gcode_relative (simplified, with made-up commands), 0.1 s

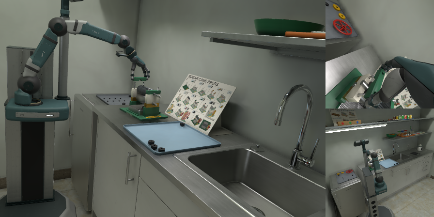R 58 612 1123, 22 7 -97, -29 96 0, 86, tips 15 -4 124, 21 97 125, 4 98 125. Base. Camera 1635 107 1371, -89 39 -25, 37 92 12

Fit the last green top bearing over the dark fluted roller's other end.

G91 G1 X0.0 Y0.2 Z-2.5 A0.0 B0.0 C0.0 S71.0
